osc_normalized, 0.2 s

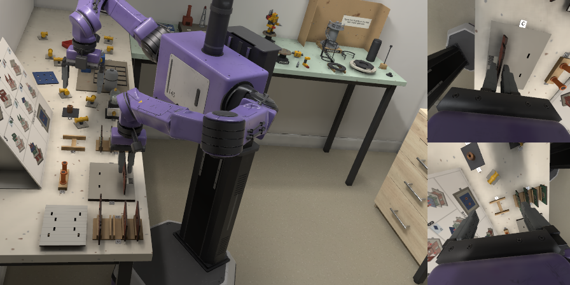R 348 -236 181, 0 0 -100, -80 61 0, 94. L 349 53 59, 0 0 -100, 88 -47 0, 15. Base. Camera 948 954 863, -61 -59 -53, -76 62 19

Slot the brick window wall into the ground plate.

[0.000, 0.000, 0.000, 0.000, 0.000, 0.000, -1.00, 0.012, 0.004, 0.136, 0.000, 0.000, 0.000, 0.69, 0.000, 0.000, 0.000]
